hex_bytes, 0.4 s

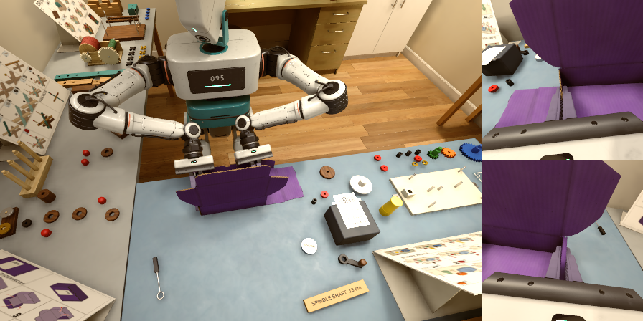R -132 736 344, 15 54 -83, -98 0 -18, 10. L 82 745 400, 24 55 -80, -96 0 -29, 3. Base. Camera 771, 1 81 59, 100 -1 0

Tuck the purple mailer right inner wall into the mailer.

76B7FB87780287180CF0B7FD8047FF800800800F7D800800800
